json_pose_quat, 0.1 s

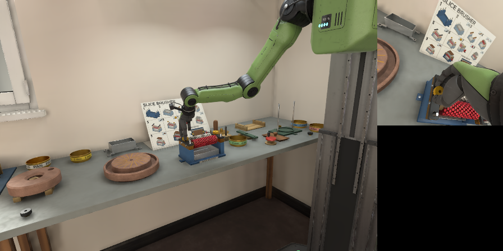R 434 -475 125, 4 11 -99, -23 -97 -12, 23, tips 17 28 124, 25 64 125, 7 68 125, -10 43 55. Base. Camera 829 452 438, -40 -88 -25, -90 42 -5
{"arm": {"position": [0.434, -0.475, 0.125], "rotation": [0.057, -0.991, 0.118, -0.011], "gripper": 0.023, "thumb": [0.017, 0.028, 0.124], "index": [0.025, 0.064, 0.125], "middle": [0.007, 0.068, 0.125], "ring": [-0.010, 0.043, 0.055]}, "base": [0.000, 0.000, 0.000]}

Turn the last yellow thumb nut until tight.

{"arm": {"position": [0.432, -0.474, 0.124], "rotation": [0.057, -0.991, 0.120, -0.010], "gripper": 0.029, "thumb": [0.013, 0.024, 0.124], "index": [0.025, 0.068, 0.125], "middle": [0.007, 0.071, 0.125], "ring": [-0.010, 0.042, 0.056]}}
